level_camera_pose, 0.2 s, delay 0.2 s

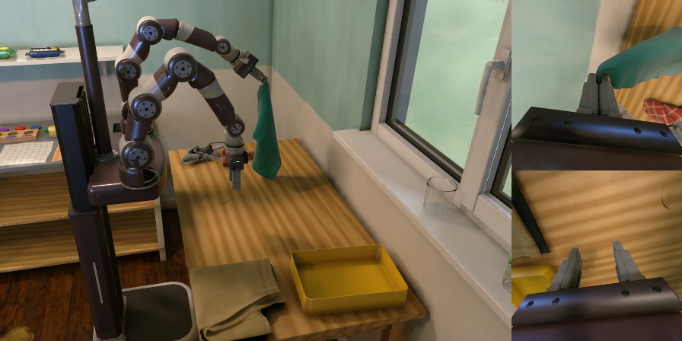R -66 837 1417, 0 100 1, -23 -1 97, 50. L 36 584 1819, 74 65 20, -62 76 -18, 6. Base. Camera 1074, 1 49 87, 100 -1 0
R483709604500600501477499597050 L509646705574565520438576482006 B500500500

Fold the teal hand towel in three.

L507653696574566514439574470008
